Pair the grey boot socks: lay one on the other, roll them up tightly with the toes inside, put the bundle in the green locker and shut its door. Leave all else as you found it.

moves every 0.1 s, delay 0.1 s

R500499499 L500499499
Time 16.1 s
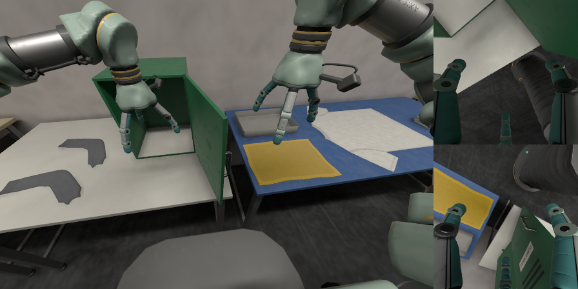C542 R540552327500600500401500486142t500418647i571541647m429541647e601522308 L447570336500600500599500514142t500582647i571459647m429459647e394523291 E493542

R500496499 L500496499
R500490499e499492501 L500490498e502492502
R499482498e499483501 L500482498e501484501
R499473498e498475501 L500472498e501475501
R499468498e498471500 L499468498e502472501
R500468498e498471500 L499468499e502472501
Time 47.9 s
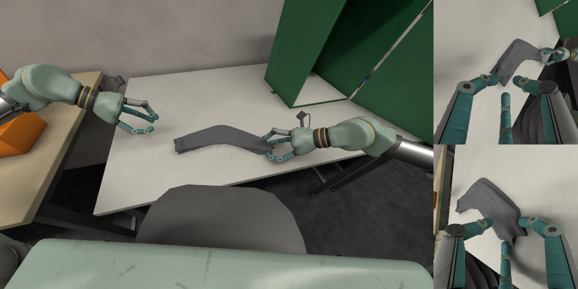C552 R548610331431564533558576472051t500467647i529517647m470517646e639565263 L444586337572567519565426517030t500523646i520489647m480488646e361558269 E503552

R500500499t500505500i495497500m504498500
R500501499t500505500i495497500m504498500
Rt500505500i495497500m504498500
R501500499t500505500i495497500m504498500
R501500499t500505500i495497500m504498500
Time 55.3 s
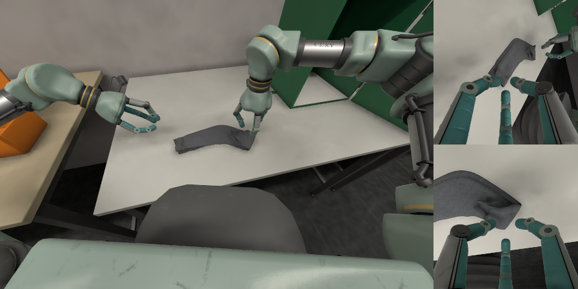C552 R529594340500600500591501458040t500472647i524514647m476514647e594532311 L447586337573566517564425516020t500518647i516491647m484491647e363558271 E503552

R516498493510501521500 L555503509500516497500
R516498493510501521500 L558503509500516497500
R515499492510500521500 L558502508500516497500
R514500492510500520500 L558502508500516497500
R514502492510500520500 L558502508500517497500
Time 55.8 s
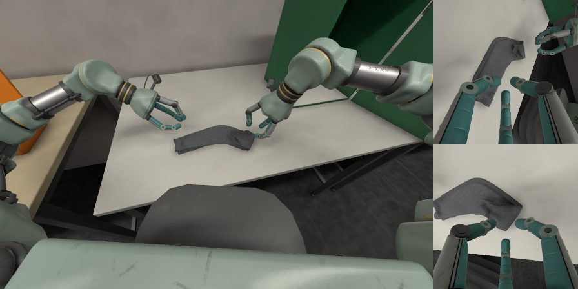C552 R534593338468594515585535460040t500472647i524514647m476514647e616544298 L469588341578563500563422501020t500518647i516491647m484491647e375563291 E503552

R513504493510500521500 L558502508500517497500
R512507494510500521500 L557502509500516496500
R511511494510500521500 L557502509500516496500
R510516494510500521500 L557502508500516496500
R509519495510500520500 L556502508500516497500
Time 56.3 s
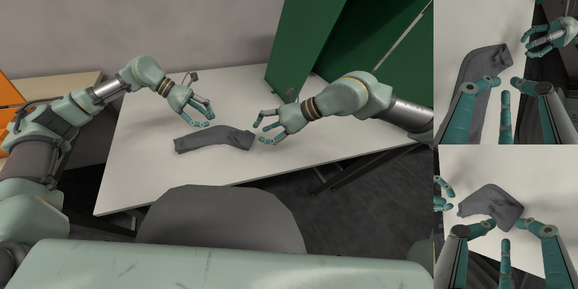C552 R539596336442576528569564467040t500472647i524514647m476514647e631558280 L494589345578559480557419486020t500518647i516491647m484491647e396566310 E503552

R507518495509500517500 L547502506500513497500
R505515497507500513500 L536501505500510498500
R502508498504500508500 L520500502
R499503499502500504500 L509499501
L501499499
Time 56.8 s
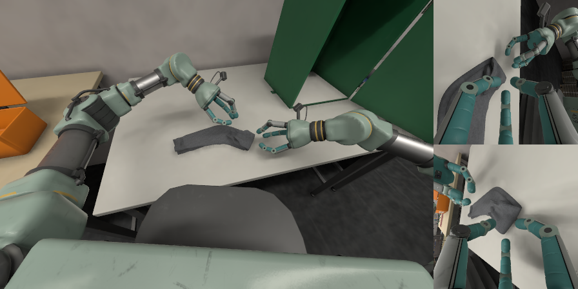C552 R541602334426557535551582476040t500472647i524514647m476514647e637567266 L512590348575556465551417477020t500518647i516491647m484491647e417567320 E503552

hold
hold
hold
hold
L498499499
R497498499
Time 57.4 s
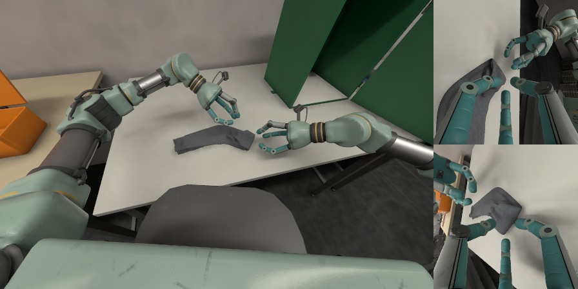C552 R541603334425556536550583476040t500472647i524514647m476514647e637568266 L513590348575556465551417476020t500518647i516491647m484491647e418567321 E503552

L498499499500501500500
hold
R499498499
hold
hold
R498500499t500502499i498499499m502499499 L505502494
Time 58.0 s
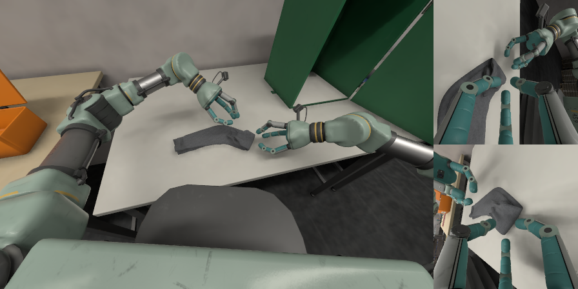C552 R541602334425556536550583476040t500472647i524514647m476514647e637568266 L513590348575556464551417476020t500518647i516491647m484491647e418566321 E503552

R497503499t500505498i494497498m506496498 L511506490
R495506499t500504500i497498500m503498500 L517514486
R494508500t500501500i498499500m502499500 L518521486
R494509500t500504499i495497498m505497498 L513527489
R493509500t500501500i499500500m501500500 L505529494
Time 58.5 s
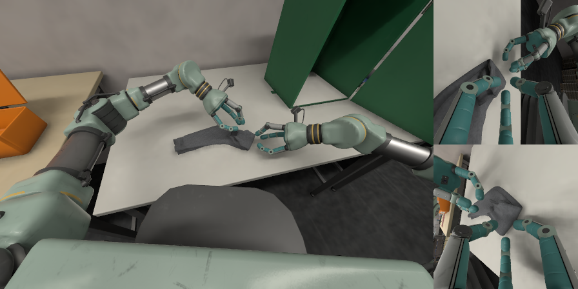C552 R540605335425556536550583476032t500476646i521512646m479512646e637569267 L519596344575556464551417476020t500518647i516491647m484491647e420570321 E503552

R493509500t500504499i496498499m505498499 L497527499
R493509500t500499501i501501501m499501501 L493524501
R495508500t500503499i496497499m504498499 L493518502
R496506499t500498501i502501501m498501501 L494513502
R497503499t500499501m498501501 L497507501
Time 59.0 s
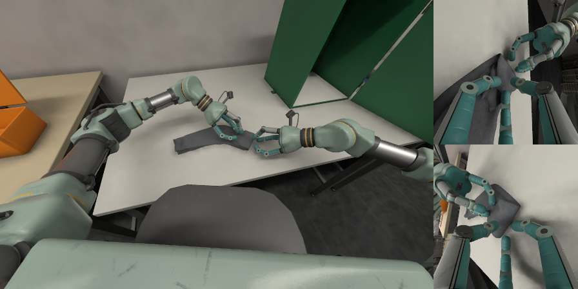C552 R538609335425556535551583476024t500479646i517510645m483510645e636571269 L518607344575556464550417476020t500518647i516491647m484491647e420576319 E503552

L498503499
hold
hold
hold
R495498501
R490498503
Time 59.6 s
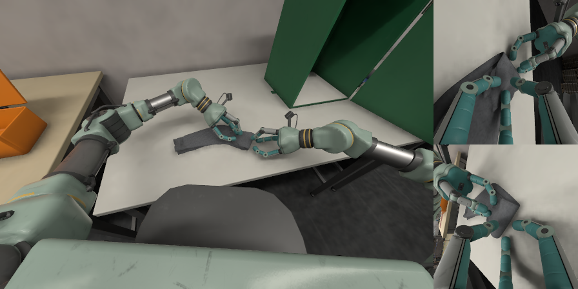C552 R537610335425556536550583476029t500477647i519511646m481511646e635572269 L518609344575556464551417476020t500518647i516491647m484491647e420577319 E503552

R484497506
R480495508
R479491509
R481487508 L498498499
R483485507 L496496499500499500500
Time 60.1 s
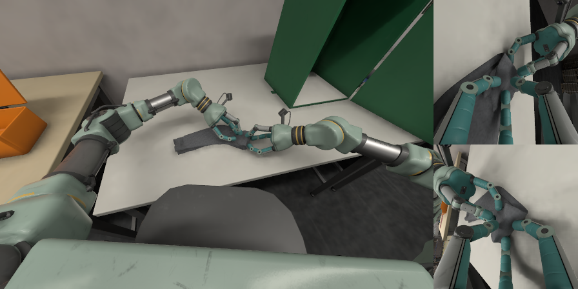C552 R531609338425556535551583476029t500477647i519511646m481511646e632574275 L518609344575556464551417476020t500518647i516491647m484491647e420577319 E503552

R484485506 L493494500500497499500
R484486507 L488494500500496499500
R482487507 L485495500500495500500
R480489508t500499500 L481497501500494500500
R479493508 L479497501500493500500t500501500
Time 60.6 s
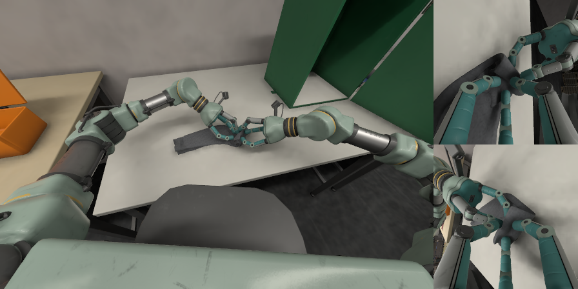C552 R524603341425556536550583476028t500478647i519511646m481511646e627573282 L514607344576556467551417478020t500518646i516491647m484491647e416577318 E503552

R478496510t500498500e482502522 L477498501500493500500
R477500510e482502522 L476498501500492500500e476498490
R476503510 L477498502500492500500
R477506510t500501500 L477497502500492500500
R479508509t500501500 L478497501500493500500
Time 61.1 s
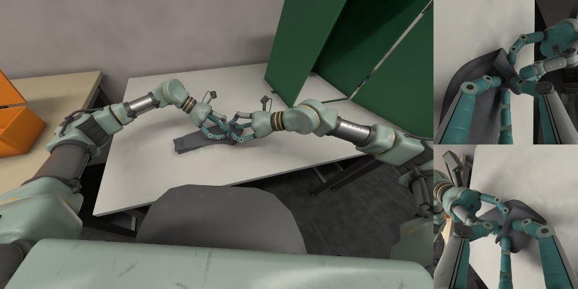C552 R515602346425556535550583476029t500477646i519511646m481511646e620574291 L505607346580556476553417484020t500518646i516491647m484491647e405577313 E503552

R481510508 L480498501500493500500
R484509506 L484498500500495500500
R488508504 L489498500500496500500
R493505502 L494498500
hold
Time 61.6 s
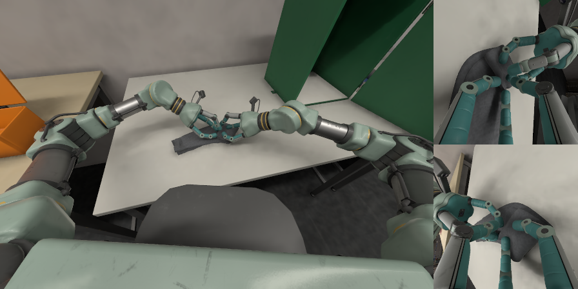C552 R507606349425556535551583476029t500478646i519511646m481511646e614577296 L497606347581556483555417489020t500518646i516491647m484491647e398577308 E503552

hold
Ri501501501m499501501
hold
Rm499502501
Ri501502501
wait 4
Rm498503500
Ri501502500
hold
Ri501503500
R500495499i501503501m499502501 L498496498501499500500
R501488499 L494493496501497500500
R508481497500498500500 L483492492500493500500
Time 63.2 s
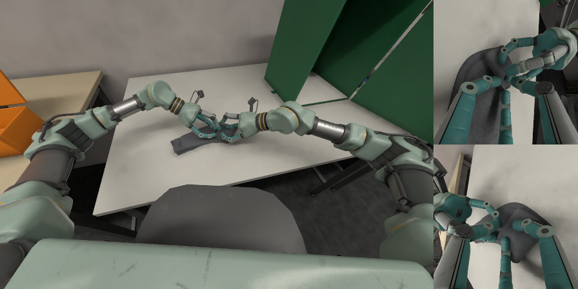C552 R506607350425556536551583476029t500478646i519512646m480511646e613578297 L497606347582556484555417490020t500518646i516491647m484491647e397577308 E503552

R517476493500494500500m499502501 L470495487500488500500
R529480489500489500500i500499500m500500501 L460499484500484500500
R538488486500484500500m501499500 L456500482500482500500
R538498487501485500500 L460500483500483500500
R532506490501489501500m501498499 L467500486500487500500
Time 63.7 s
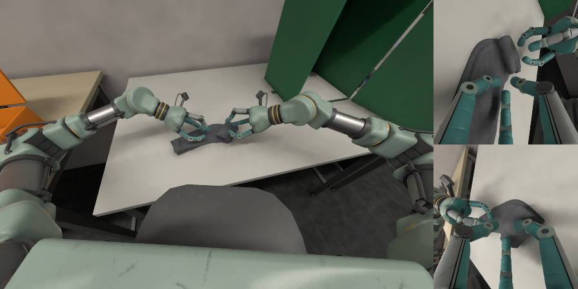C552 R515600347422557527553582481031t500478646i520513647m479513647e620571292 L484605342583556500556417499020t500518646i516491647m484491647e383576296 E503552

R520509493500494501500 L479500491500491500500
R510506496 L489500495
R503502498500499500500
hold
hold
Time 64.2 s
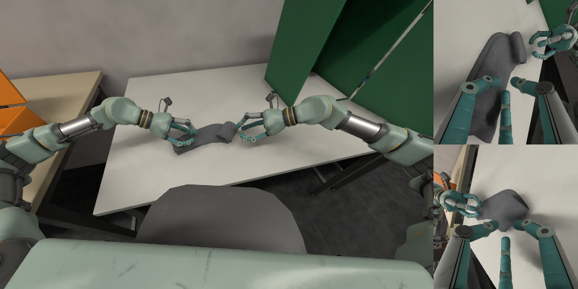C552 R524602344419556519554583487030t500478646i520512647m480511647e625572287 L475605339582556511556417507020t500518646i516491647m484491647e374574286 E503552

R498505500500499500500 L498508497
R496511501500498500500 L496516495
R490518503500496500500 L496516495
R485519505500495500500
R479513505500494500500
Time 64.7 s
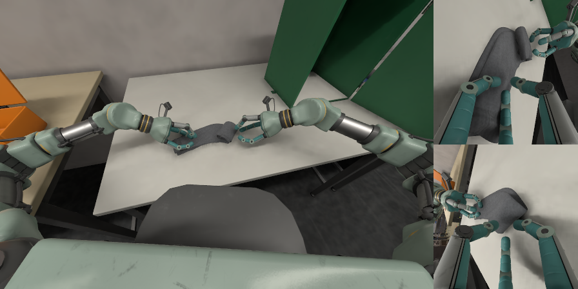C552 R522607345419556517555583489030t500478646i520512647m480511647e623574288 L474610338582556510556417507020t500518646i516491647m484491647e373576285 E503552

R475503505500493500500
R473492504500491500500
R474485504500489500500 L500499499
R474482502500488500500
R474482501501487500500
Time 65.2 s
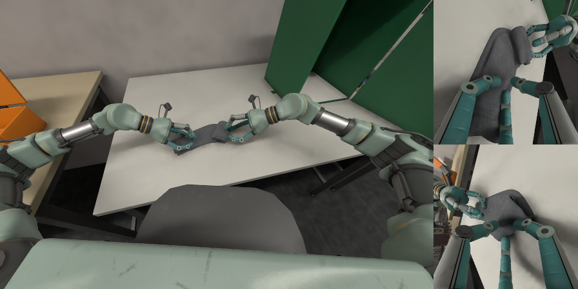C552 R511606347417556506556583496030t500478646i520512647m480511646e614576296 L474610338582556510556417507020t500518646i516491647m484491647e373576284 E503552

R473484500501486500500 Lm499499500
R473486499500485500500
R472490498500485500500
R471494496500486500500
R470499495500487500500 Lm499498500
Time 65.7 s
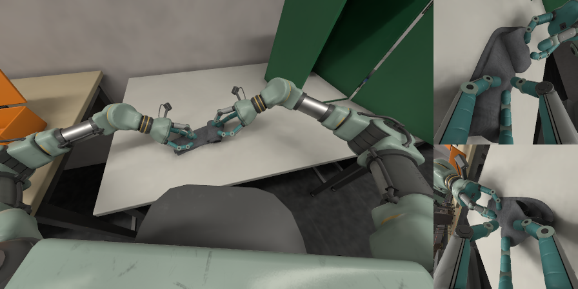C552 R499601346418556488555583508030t500478646i520512647m480511646e602573306 L474610338582556510556417507020t500518646i516491647m484491646e373576284 E503552

R471503493500488500500 Li500499500
R472508493
R475510492 Lm500498501
R479511493 L498496498
R485509494i500499499 L496494498
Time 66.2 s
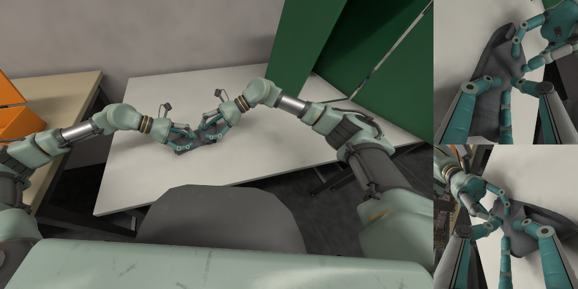C552 R487604343420556478554583515030t500478646i520512647m480511646e590574313 L474610338582556510555417507020t500518646i516491646m484491646e373576284 E503552

R492506496
hold
R499500499m500501500 Lm500501500
L501498499
Ri500501501
Ri500502501
hold
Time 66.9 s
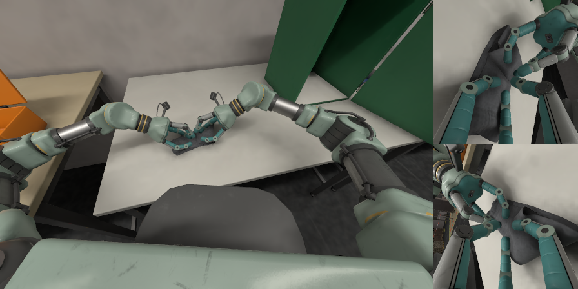C552 R484606343420556478554583515029t500478646i520511646m480511646e587576313 L473609338582556510555417507021t500518646i516490647m484491647e373575284 E503552

Ri500502501
Rm500501501
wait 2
Ri500502500m500501500
hold
R501496499 L500497499
R502490499 L500495498
R505483500 L496492497
R511476503 L490492494500499500500
R521476507m500499500 L483493491
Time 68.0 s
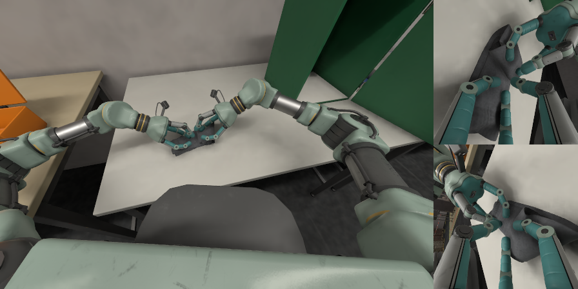C552 R485602343420556478554583515030t500478646i519512647m480512647e588573313 L471607337582556511555417507021t500518646i516490647m484491647e371574282 E503552

R533482512i500499500 L479494488500499500500
R543492515 L477495488500498500500
R547500517 L477496488
R543505515 L479497489
R532512511500499500500 L482497491500499500500
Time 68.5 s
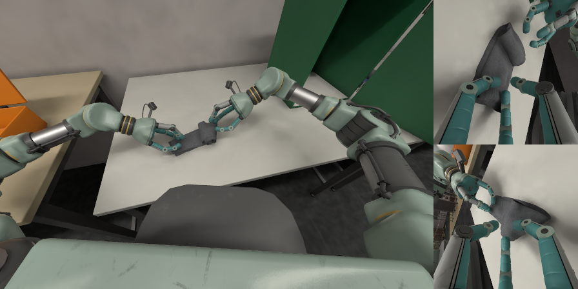C552 R500598349420556478554583515029t500478646i520512647m480511647e595570311 L462606333582556512555417508021t500518646i516490647m484491647e366571275 E503552

R519513505 L487497494
R509510501 L493498496
hold
hold
hold
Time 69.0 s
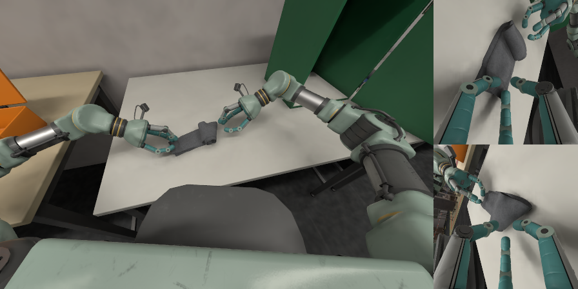C552 R506602352420556477554583515029t500478646i520512647m480511647e597571310 L458605331582556513555417509021t500518646i516490647m484491647e364569270 E503552

hold
hold
L501498499
R501498499
hold
R502498499
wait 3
R497505498500503500500 L495505497t500497500i497502500m503502500
R492511497500506500500 L489512496t500495500i496503500m505503500
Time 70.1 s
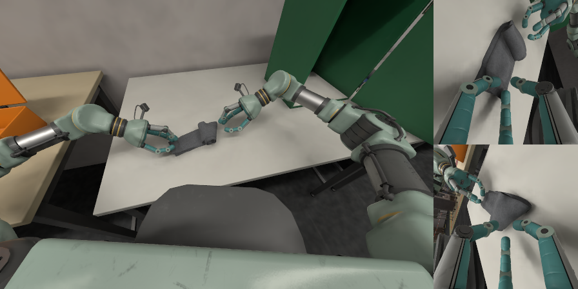C552 R507602352420556477554583515029t500478646i520512647m480511647e598571310 L458605331582556513555417509021t500518646i516490647m484491647e364569270 E503552

R485518496500509500500 L489516496
R479519496500510500500 L494515497t500499500i498501499m503502499
R474512495500505500500e489509503 L499510498t500495498i493504497m507504496
R471501494500500501500e482501509 Lt500499499i498501499m503501498
R471490494501494500500 Lt500496498i495501498m505503497
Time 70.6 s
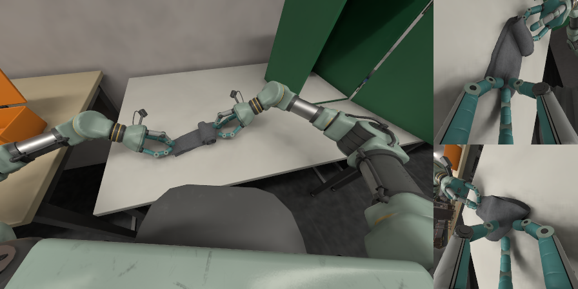C552 R500609351418556485555583509029t500478646i520512647m480511647e597577309 L454611330582556513555417509009t500514646i511495645m490494646e363570267 E503552

R472484494501492500500 Lt500495498i493502497m507504497
R472481493501490500500 Lt500494497i492503496m508504496
R472482492500489500500 Li494502497
R471485490500488500500 Lt500495498
R471489489500488500500
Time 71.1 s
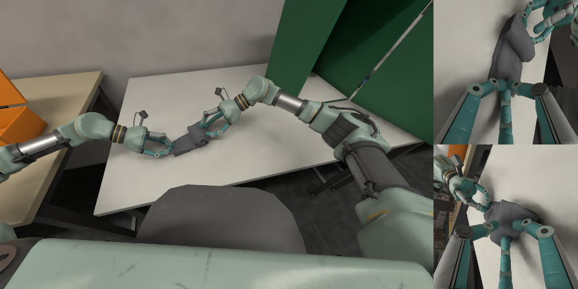C552 R487604348421556476554583516029t500478646i520512647m480511647e586573315 L455612330582556513555417509000t500509644i506498643m495497643e363571267 E503552

R470493487500488500500 Lm505503497
R470496486500489501500
R470499485500489501500 Lt500497498i496501498m504502498
R471501484500491500500 Lt500498499i497501499m503502499
R471504484500493500500 Li498500499
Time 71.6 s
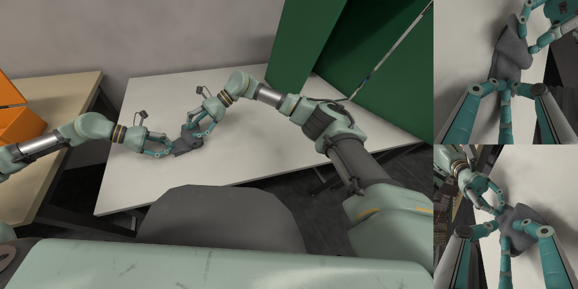C552 R474601342426556463550583525029t500478646i520512647m480511647e572571319 L455612330582556513555417509000t500509644i506498643m495497643e363571267 E503552

R473507484 Lm503501499
R478509486 Lt500503502i505496503m495497502
R484508489 Li505495504
Rm500501500 Li506495504
Li505494504m497498502
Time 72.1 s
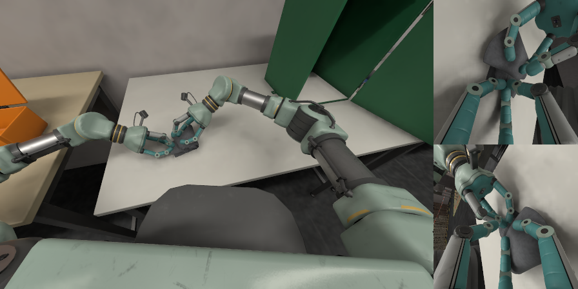C552 R463605336428556458548583528029t500478646i520512647m480511647e563573320 L455612330582556513555417509004t500511646i508497645m492496645e363571267 E503552

Li505494503
L501499499i505494503
Li505494503
Li505493503
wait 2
Li505493503m499499500
Rm500502500
Li505493503
hold
R500499499 L501501500i505492503
L501502500
hold
R500499499 Lm500499501
hold
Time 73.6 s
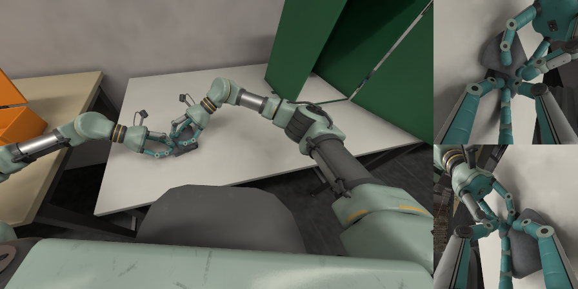C552 R462605336428556458548583528029t500478646i520511647m480512647e562573320 L455611330582556513555417508008t500512647i510495646m489494647e363571267 E503552

Li505491503
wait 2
Rm499500500
Li506490503
hold
Rm500501500
Li506490504
Lm499500500
R501497499t500504500i496497500m504498500 L501500499499500501500t500506500i511486504m494497500
R502490499 L500497499499499503500t500514500i520481502m485491499
R505481499t500505500i495497500 L500492499498499506500t500522500i530475500m475485499
R513471496500501500500t500504500i495497500m504498500 L499486499497498509500t500528500i538470497m469482498
R524468490500503500500t500504500i495497499m504498500 L499481498496497512500t500535499i543468493m475486500
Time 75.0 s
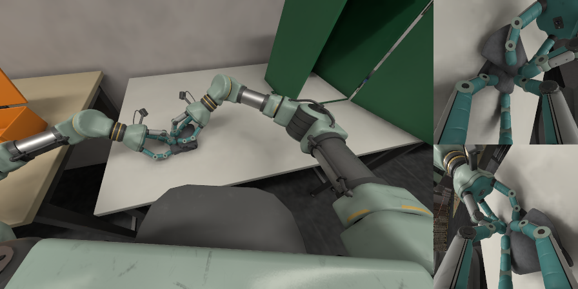C552 R463601336428556458548583528020t500483646i515509647m483509646e563572320 L455610330580559513558419510043t500528647i526486646m473484646e363570268 E503552

R539475482500505499500t500503501i495497500m504498500 L498479498496496513500t500540496i543468488m479488500
R550485476500507499500t500503501i495498500m504498500 L499477498496496514500t500543493i540472486m481489501
R556493472500508499500t500504500i496498500m504498500 L499476498496496513500t500535492i531480487m484491500
R558495470500509499500t500505500i495497500m504498500 L499476499496497513500t500516498i511496499m490494500
R558495470500509499500t500505500i495497500m504498500 L500479499497497513500t500493504i492509507
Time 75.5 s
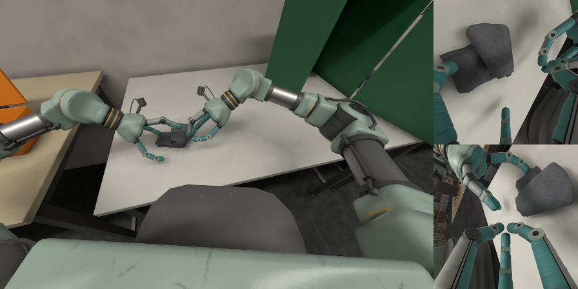C552 R481594328425557465552582524007t500489646i509505647m489506647e584568316 L453601329566574513571432518142t500585640i577450637m441466647e364564272 E503552

R557495470500508499500t500504500i495497500m504497500 L502482500497497513500t500485506i485514509
R557496471500508499500t500505500m504497500 L504486501497497513500t500487504i484513508
R557496471500508499500m505497500 L505489502496497513500t500494502i491508504
R558496471500508498500t500504498i494496497m504498498 L507491502496497514500
R557495471500508498500t500506497i493495495m506497496 L508492502496497514500
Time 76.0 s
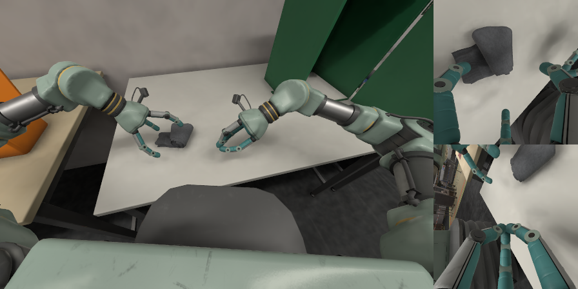C552 R506592317422558476556581517000t500493648i506504648m492504648e611568301 L454595330551586511582448524127t500571646i563464646m439464647e368559281 E503552

R557495471500508499500i493496496m506497496 L509494503497497514500
R557495470500508499500i493496496 L509495504497497513500
R557495471500508499500 L509497504497497513500
R556495471500508498500 L509497504497497513500
R556495471500508498500 L510498504497497513500
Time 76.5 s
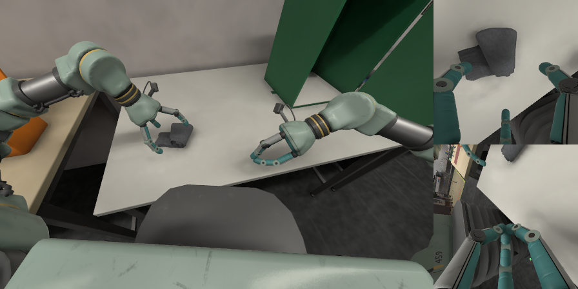C552 R531590305421560486559580510000t500493647i506504648m493504647e633565277 L456594332532594508589467531126t500571647i562465646m439464647e376553294 E503552

R556495471500509499500i494496496 L510498505497497513500
R556496471500509499500t500505497 L510498505496497513500
R556495471500508499500 L510499505496497513500
R556495471500508498500t500504497 L509499504497497513500
R556495471500508498500t500504498 L509499504497497512500
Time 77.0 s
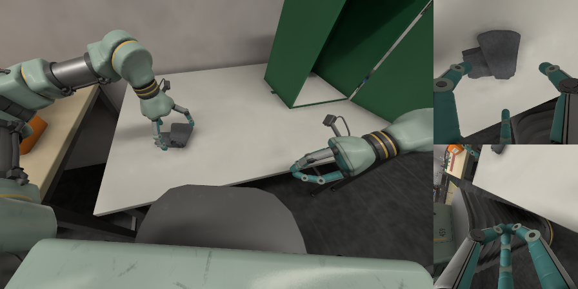C552 R556589294421561497561579502000t500493647i506504648m493504647e645556243 L460594334512599503592487536126t500571647i562465646m439464647e387546305 E503552

R555495471500509499500e495476431 L507499503498497510500
R555495471500509499500i494497497 L505499502498498508500
R555495471500508499500 L502499501
R555495471500508498500
R555495472500508498500
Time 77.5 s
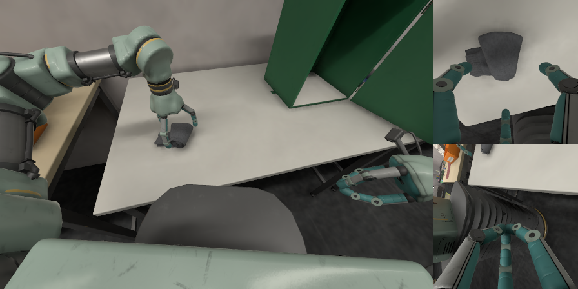C552 R581587282422563508562578494000t500493647i506504648m493504647e643544212 L462593336500600500592500539126t500571647i562465646m439464647e397541311 E503552

R552496473500508498500
R544496477500507499500e487492470
R532497482500505499500
R518498490t500504498
hold
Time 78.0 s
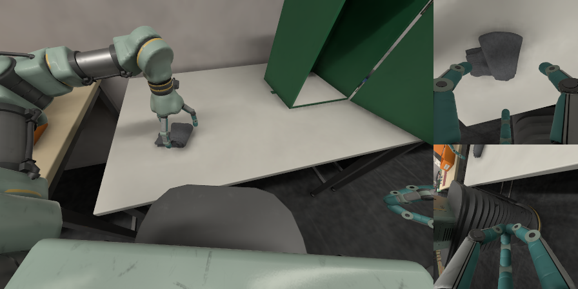C552 R601586273425564516563577487000t500493647i506504648m493504647e637539195 L462593336500600500592500539126t500571647i562465646m439464647e397541312 E503552

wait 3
R499498499
hold
hold
Rt500503498 L498499499
Ri495497497
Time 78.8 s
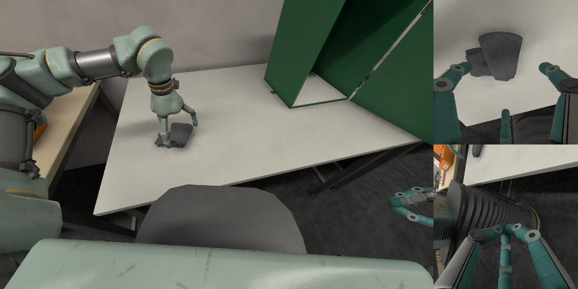C552 R602586272425564516563577487000t500493647i506504648m493504647e636538194 L462593336500600500592500539126t500571647i562465646m439464647e397541312 E503552

Rm505497497
hold
Rm505497497
Ri495498497 Li497501500m501501500
R494499503t500501498i498500497m502498498 L498499499500501499500t500492500i490505500m509505500
R487499507t500492499i506504499m495503499 L497499500500502497500t500489500i488506500m510506500
R476500515500499501500t500484500i513509500m488507500 L494499501500503495500t500490500i489507500m510506500
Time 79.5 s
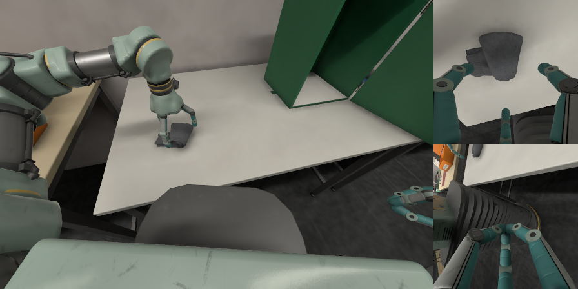C552 R601586273425564516563577487000t500492646i506504647m493504646e636538194 L462593336500600500592500539116t500567647i557467646m443467647e396541312 E503552

R467500521t500484501i514509501m487508501 L491499501501504492500t500493500i489507500m510506500
R461500525500499501500t500490501m490506501 L489499501501505491500t500495500i489507500m510506500
R459500526500499501500t500497500i505502500 L489499501501506490500t500495500i489506500m510506500
R458501526 L489499501501506490500t500493500i489506500m510506500
R458501527501499501500 L489499501500506490500t500492500i489506500m510506500
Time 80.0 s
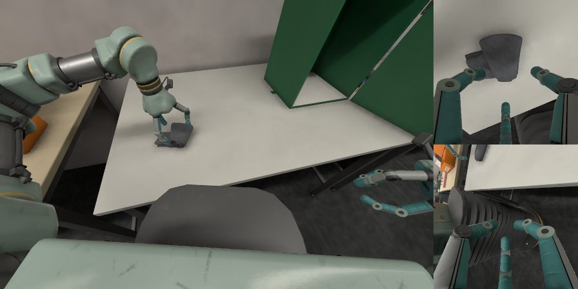C552 R586587283424563515562577488031t500476647i520513647m480511647e641541203 L459593337512599501594488532084t500556647i540477646m458476647e390544307 E503552

R458501527501499501500 L489499502500506491500t500491500i490506500m510506500
R459500527501499502500m501500500 L489499502501505491500t500489500i490506500m510506500
R459500527t500501500 L490499502501505490500t500488500i490506500m510506500
R459501527500499501500i499499500 L490499501501505490500t500488500i490505500m511506500
R458501527500499501500 L490499501500506490500t500488500i490505500m511506500
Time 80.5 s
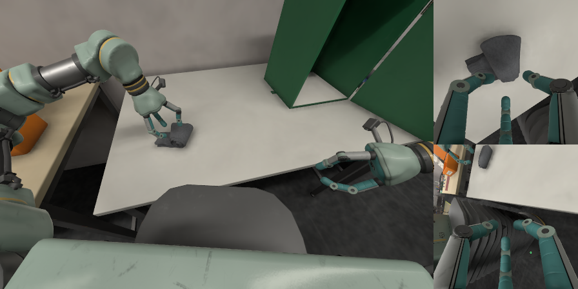C552 R568588295422562514561579489031t500477646i520512647m480512647e645547222 L455593338526596500594474524051t500540647i526486646m472484647e382549301 E503552

R458501527501499501500 L489499501501506490500t500488500i494503500m510506500
R458500527501499501500 L489499502501506490500t500488500i496502500m505503500
R458500526501499501500 L489499502501506490500t500488500i497502500m504502500
R459500526e489515558 L489499502500506491500t500498499i496503499m504503498
R459501527501499502500 L490499501501506491500t500500499i500501500m501501500
